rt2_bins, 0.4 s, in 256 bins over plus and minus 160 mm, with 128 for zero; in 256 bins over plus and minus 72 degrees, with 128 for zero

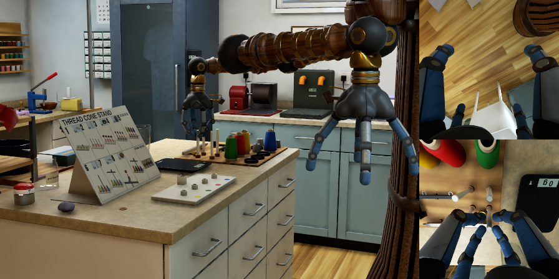R 747 -365 976, 0 0 -100, 84 54 0, 27, tips 0 -23 179, 23 0 179, 0 23 179, -23 0 179. L 149 747 1099, 0 0 -100, 0 -100 0, 195, tips 0 110 179, 110 0 179, 0 -110 179, -110 0 179. Base. Camera 248 2052 1376, 18 -97 -17, -98 -18 0

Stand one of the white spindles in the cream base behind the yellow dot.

0 128 128 128 128 128 128 238 128 132 128 123 128 128 128 123 128 133 128 128 128 128 128 128 128 128 0 128 128 128 128 128 128 128 128 128 128 128 128 128 128 128
